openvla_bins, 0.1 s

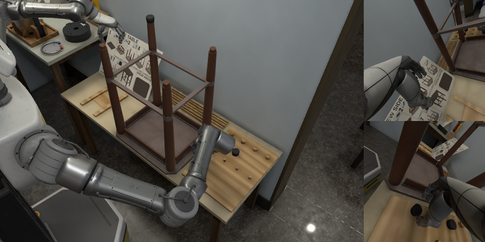R 84 160 1399, 0 67 74, -55 -62 56, 54, tips 13 15 134, 25 86 135, 7 86 135, -11 86 131. L -343 -393 1529, 1 67 74, -98 15 -13, 65, tips 12 -10 134, 25 -91 135, 7 -91 135, -12 -92 131. Base. Camera 1218, 0 -67 -74

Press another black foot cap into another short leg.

129 129 129 128 128 128 133 128 128 128 128 128 128 128 128 128 128 128 128 128 128 128 128 128 128 160 128 128 128 128 128 128 128 128 128 128 128 128 128 128 128
